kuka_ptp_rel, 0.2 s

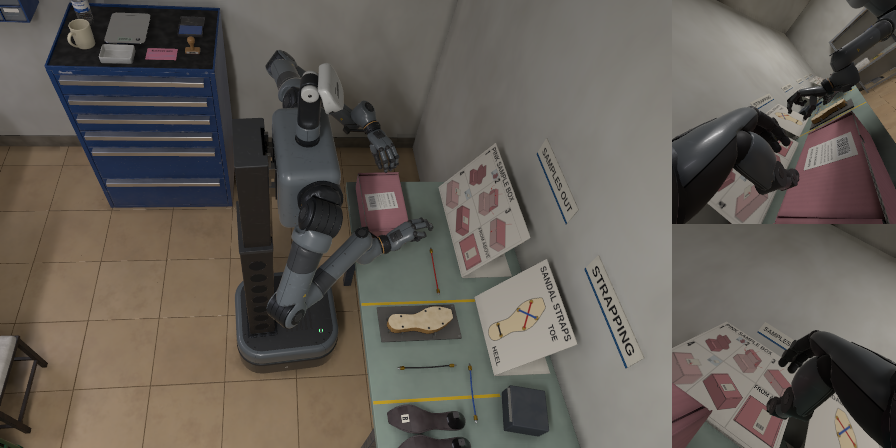R joints -26 34 -36 134 88 30 -81, 448 -99 164, 87 16 -47, 46 8 88, 50, tips 16 14 124, 27 80 125, 6 80 125, -13 40 66. L joints -24 77 -18 117 -23 41 63, 378 198 168, 21 -55 -81, -28 76 -59, 36, tips 17 -21 123, 26 -73 124, 6 -74 125, -15 -72 121. Torso joints 741. Base. Camera -114 -969 1543, 16 55 -82, 98 -16 9

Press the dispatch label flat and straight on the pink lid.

R: PTP_REL {A1 -0.02, A2 0.03, A3 0.00, A4 0.00, A5 -0.06, A6 0.02, A7 0.09}
R: GRIP(50.2)
L: PTP_REL {A1 14.23, A2 -2.45, A3 -11.74, A4 -1.81, A5 -6.30, A6 -2.19, A7 6.59}
L: GRIP(29.3)
L: SET_thumb({thumb_x 0.0, thumb_y -2.9, thumb_z -0.1})
L: SET_index({index_x -0.3, index_y 2.9, index_z 0.0})
L: SET_middle({middle_x 0.0, middle_y 3.3, middle_z -0.1})
L: SET_ring({ring_x 0.4, ring_y 4.2, ring_z 0.0})
